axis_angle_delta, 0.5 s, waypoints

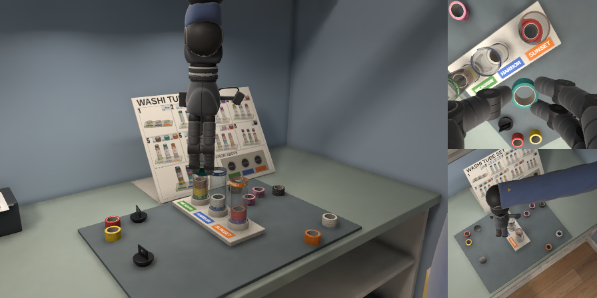R 797 -29 170, 1 1 -100, -88 48 0, 23, tips 0 -23 176, 15 23 178, -15 21 178. Base. Camera 80 304 442, 84 -45 -29, -47 -88 1

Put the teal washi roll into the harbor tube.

position: 3.2 -5.5 -0.4; rotation: -0.02 0.09 -1.00 6.7; gripper: 0.8; thumb: 0.0 0.9 -0.3; index: 0.0 -0.8 -0.2; middle: 0.0 -0.6 -0.2
base: 0.0 0.1 0.0
